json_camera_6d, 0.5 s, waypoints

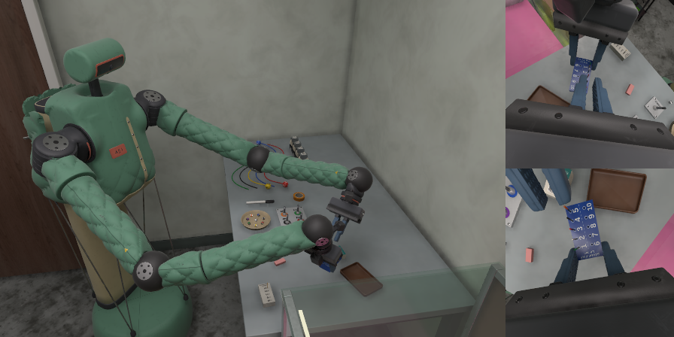R 237 312 1166, 26 66 71, 77 30 -56, 40. L 268 225 1187, -43 90 -10, -77 -30 56, 12. Camera 988, -3 -86 -51
{"right": {"position": [0.237, 0.312, 1.166], "rotation": [0.583, -0.689, 0.431, 0.770, 0.301, -0.562], "gripper": 0.040}, "left": {"position": [0.268, 0.225, 1.187], "rotation": [-0.472, -0.319, -0.822, -0.770, -0.304, 0.560], "gripper": 0.012}}

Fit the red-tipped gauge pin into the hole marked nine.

{"right": {"position": [0.237, 0.312, 1.166], "rotation": [0.583, -0.689, 0.430, 0.770, 0.301, -0.562], "gripper": 0.030}, "left": {"position": [0.252, 0.263, 1.183], "rotation": [-0.466, -0.324, -0.823, -0.774, -0.301, 0.557], "gripper": 0.012}}
